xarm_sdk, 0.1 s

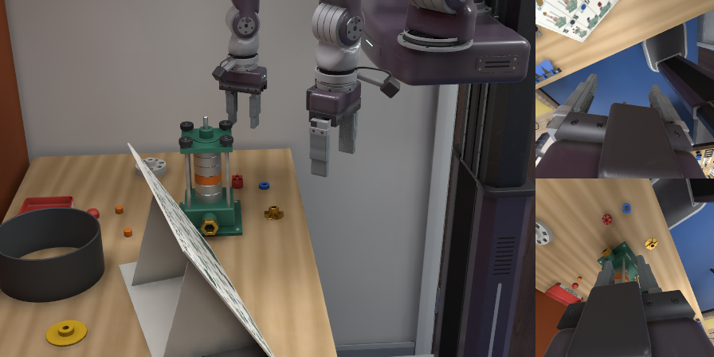R 385 -132 200, 1 0 -100, -90 43 -1, 42. L 260 333 314, 0 0 -100, -57 -82 0, 94. Base. Camera 466 1516 855, -7 -90 -44, -100 8 -1
right.set_servo_cartesian([385.3, -131.8, 200.5, -179.5, 0.4, -115.5])
right.set_gripper_position(381)
left.set_servo_cartesian([259.5, 332.8, 314.3, -180.0, 0.0, -34.6])
left.set_gripper_position(850)
base.move(0.0, 0.0, 0.0)

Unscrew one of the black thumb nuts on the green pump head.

right.set_servo_cartesian([401.0, -113.6, 230.8, -179.7, -0.1, -125.0])
left.set_servo_cartesian([259.3, 332.8, 314.4, -180.0, -0.1, -34.6])
base.move(0.1, 0.0, 0.0)
